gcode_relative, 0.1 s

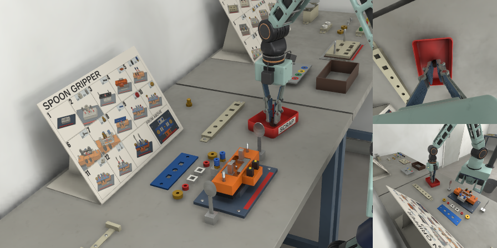R 388 -273 38, 0 0 -100, -97 24 0, 12. Base. Camera 122 1139 814, 32 -82 -48, -94 -32 -8

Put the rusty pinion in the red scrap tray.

G91 G1 X0.0 Y0.0 Z0.0 A0.0 B0.0 C0.0 S27.6
